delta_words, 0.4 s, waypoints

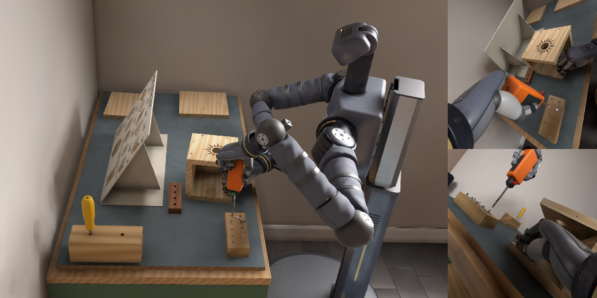R 104 1054 1341, -57 66 -48, -50 -75 -43, 0, tips 14 52 121, 22 57 126, 3 55 127, -12 50 122, -28 49 109. L 93 867 1176, 0 100 0, 77 1 -64, 33, tips 32 -21 123, 22 -72 125, 6 -66 124, -10 -43 56, -22 -42 51. Base. Camera 1093, 4 55 83, 100 -8 0

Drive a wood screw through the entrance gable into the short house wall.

R left 1 down 9 near 1 tipright 1t502499501i499494498m501493497r500498499l500500500 L left 3 down 8 near 4 tipaway 0 close 15t497467489i499519495m500513494r500500500l501501501 B500500500
